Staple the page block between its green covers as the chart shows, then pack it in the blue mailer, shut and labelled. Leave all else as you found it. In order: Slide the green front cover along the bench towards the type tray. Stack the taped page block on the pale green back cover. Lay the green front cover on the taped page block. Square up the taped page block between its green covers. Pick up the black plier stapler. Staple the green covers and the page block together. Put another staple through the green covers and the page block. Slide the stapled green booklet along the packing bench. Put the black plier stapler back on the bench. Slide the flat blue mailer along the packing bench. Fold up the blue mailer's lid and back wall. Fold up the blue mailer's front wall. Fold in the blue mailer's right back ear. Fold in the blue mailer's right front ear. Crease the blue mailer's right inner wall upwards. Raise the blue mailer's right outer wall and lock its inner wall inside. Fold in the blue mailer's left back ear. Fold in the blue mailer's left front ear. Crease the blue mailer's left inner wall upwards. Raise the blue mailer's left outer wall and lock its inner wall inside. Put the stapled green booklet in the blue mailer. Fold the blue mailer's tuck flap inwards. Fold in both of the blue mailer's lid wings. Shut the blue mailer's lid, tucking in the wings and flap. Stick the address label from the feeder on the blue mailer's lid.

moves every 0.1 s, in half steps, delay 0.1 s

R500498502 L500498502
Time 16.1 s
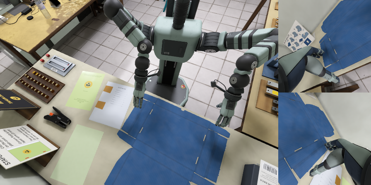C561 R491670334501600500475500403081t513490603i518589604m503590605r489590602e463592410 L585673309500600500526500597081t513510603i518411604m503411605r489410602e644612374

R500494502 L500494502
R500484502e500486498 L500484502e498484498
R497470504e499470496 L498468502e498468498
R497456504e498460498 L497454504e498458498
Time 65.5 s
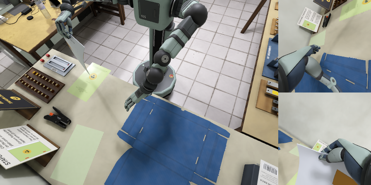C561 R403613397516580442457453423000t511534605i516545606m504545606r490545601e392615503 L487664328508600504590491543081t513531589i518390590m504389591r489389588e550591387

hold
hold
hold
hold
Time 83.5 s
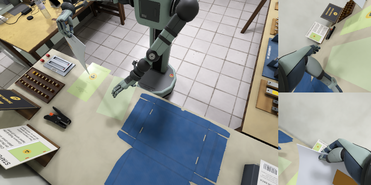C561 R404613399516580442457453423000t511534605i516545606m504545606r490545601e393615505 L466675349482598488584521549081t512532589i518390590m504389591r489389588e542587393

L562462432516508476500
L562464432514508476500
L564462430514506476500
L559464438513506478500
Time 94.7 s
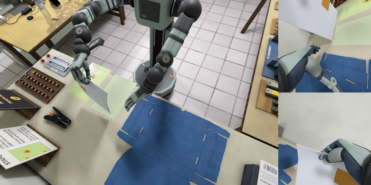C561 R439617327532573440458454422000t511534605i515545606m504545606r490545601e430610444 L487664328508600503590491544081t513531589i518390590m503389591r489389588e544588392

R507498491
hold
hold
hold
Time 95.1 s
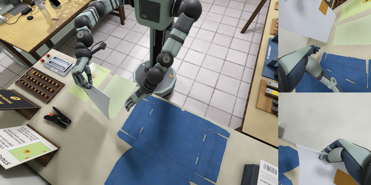C561 R440617325532573439458453422000t511534605i516545606m504545606r490545601e433610443 L487664328508600503590491544081t513531589i518390590m503389591r489389588e544588392

hold
hold
hold
hold
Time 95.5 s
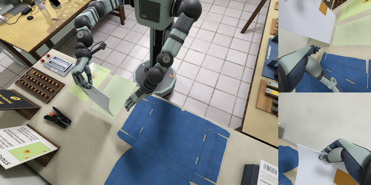C561 R440617325532573439458453422000t511534605i516545606m504545606r490545601e432610443 L487664328508600503590491544081t513531589i518390590m503389591r489389588e544588392

R499498508
R499498508
hold
R499498506
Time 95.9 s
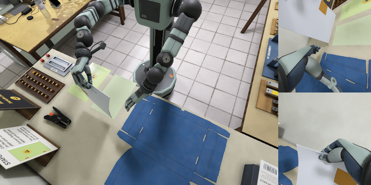C561 R440617325532573439457453422000t511534605i516545606m504545606r490545601e432610443 L487664328508600503590491544081t513531589i518390590m503389591r489389588e544588392

hold
hold
hold
hold
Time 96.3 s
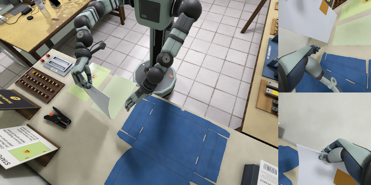C561 R440617325532573439457453422000t511534605i516545606m504545606r490545601e432610443 L487664328508600503590491544081t513531589i518390590m503389591r489389588e544588392

R506522515498500500500
R511548524
R510560528
R510556528
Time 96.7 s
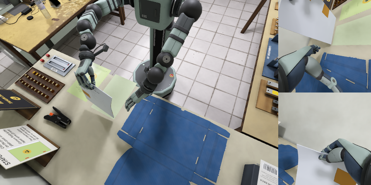C561 R441624328532572438457453423000t511534605i516545606m504545606r490545601e427614445 L487664328508600503590491544081t513531589i518390590m503389591r489389588e544588392

R514554530498500502500e471550520
R518552533
R518552533498498502500
R518552533498498502500
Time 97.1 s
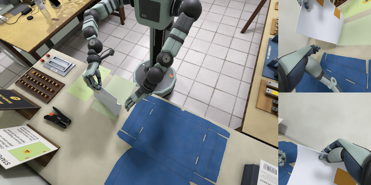C561 R444636334531572438458452423000t511534605i516545606m504545606r490545601e419624450 L487664328508600503590491544081t513531589i518390590m503389591r489389588e544588392

R519544539
R522540544498500502500
R524536546496500501500e480540527
R526538546496500501500
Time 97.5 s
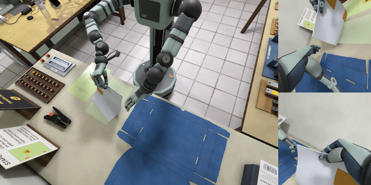C561 R449646343530571436458449425000t511534605i515545606m504545606r490545601e413633457 L487664328508600503590491544081t513531589i518390590m503389591r489389588e544588392

R524536546496500501500
R524536546495498503500
R528546548491498505500
R529554553487500506500
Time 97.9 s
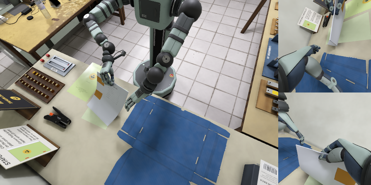C561 R453654351529569434460446426000t511534605i515545606m504545606r490545601e410638462 L487664328508600503590491544081t513531589i518390590m503389591r489389588e544588392

R529558555485500508500e496546526
R529556553485500508500e503548521
R524550544487500506500e508542513
R520540533487500506500
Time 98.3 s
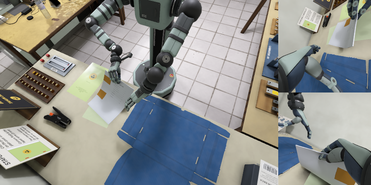C561 R459666362525563427463436432000t511534605i515545606m504545606r490545601e409647468 L487664328508600503590491544081t513531589i518390590m503389591r489389588e544588392

R518538529489498507500
R518538531489498507500
R516538531489500505500
R516538529487500504500
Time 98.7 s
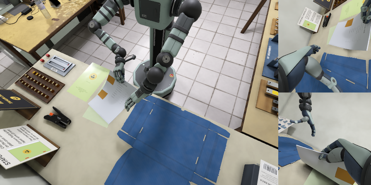C561 R462675368523558422467429438000t511534605i516545606m504545606r490545601e411654469 L487664328508600503590491544081t513531589i518390590m503389591r489389588e544588392

R516540529485500506500
R516544531485500508500e529550508
R518546531482500510500
R518546531482500510500
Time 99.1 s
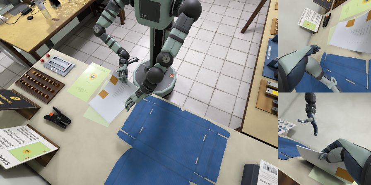C561 R465684373520550416470421446000t511534605i516545606m504545606r490545601e416663471 L487664328508600503590491544081t513531589i518390590m503389591r489389588e544588392

R514540526480500509500
R513538524478500511500
R513536522478500513500e542546516
R511532520478500511500e543546522
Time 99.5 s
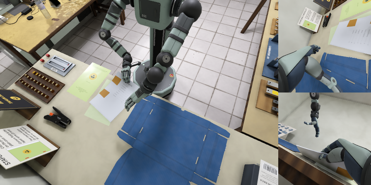C561 R469694379515537408479411460000t511534605i516545606m504546606r490545601e425675474 L487664328508600503590491544081t513531589i518390590m503389591r489389588e544588392

R506520515487500506500e528530514
R503506507
hold
hold
hold
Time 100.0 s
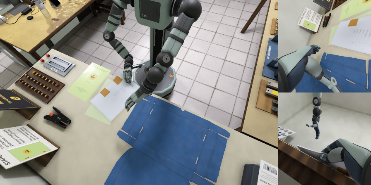C561 R470696381514532406481408465000t511534605i516545606m504546606r490545601e429678475 L487664328508600503590491544081t513531589i518390590m503389591r489389588e544588392

hold
R500498500
hold
R500498500
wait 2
R500496502r500501500
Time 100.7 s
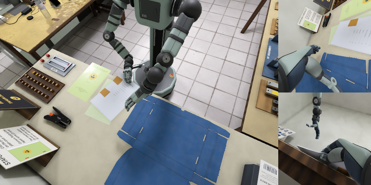C561 R469696380514532407481408465000t511534605i516545606m504546606r490545601e429678475 L487664328508600503590491544081t513531589i518390590m503389591r489389588e544588392

R500492502t503516493i501491496m500496497r500503501
R500492502t502502498i502501499m500503499r500506501
R500492502t501492499i502508499m500507499r500508501
R500490502t501491500i501509500m500507500
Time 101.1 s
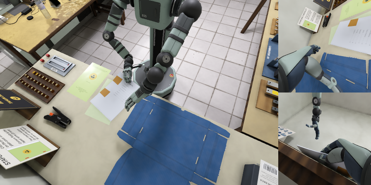C561 R469695380514532407481408465002t512533605i517546605m503548605r490549602e428678475 L487664328508600503590491544081t513531589i518390590m503389591r489389588e544588392

R501490504t501490500i501508500
R509492521t501495500i500503500m500502500e498508516
R516494543e499516532
R519496551t500501500e500520540
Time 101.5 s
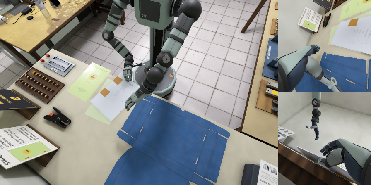C561 R471694383514533407481408465018t513523604i518554605m503554605r490554602e427678476 L487664328508600503590491544081t513531589i518390590m503389591r489389588e544588392

R513494550502500500500t500499500i500502500m500503500r500503500e494516542
R480486544514502504500t500495500i500505500m500506500r500506500e458488541
R444474539525502510500t500492500i500508500m500509500r500509500e424454540
R426470536531502512500t500492500i500508500m500508500r500509500
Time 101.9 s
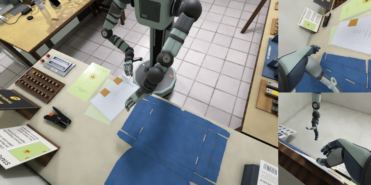C561 R469692393512539409482411459024t513521604i518557605m503558605r490558602e423679486 L487664328508600503590491544081t513531589i518390590m503389591r489389588e544588392

R424470538533504513500
R424468536533504513500
R426470536533504513500m500501500
R427470534533504511500
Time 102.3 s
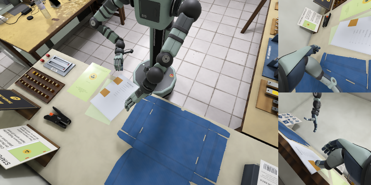C561 R452686401505561421489422439037t513515604i518564605m503564605r490565602e406664495 L487664328508600503590491544081t513531589i518390590m503389591r489389588e544588392

R427470534533502511500
R425470534533502513500e464402572
R425468532531504512500
R428464522529502506500
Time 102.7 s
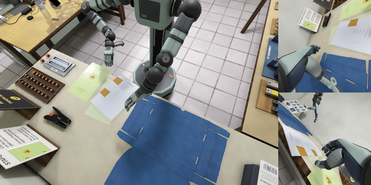C561 R436680408498578438494438422037t513514604i518564605m503564605r490565602e395643509 L487664328508600503590491544081t513531589i518390590m503389591r489389588e544588392

R430462510528500502500
R426462506531500498500
R418458507535500497500
R430464506531502498500
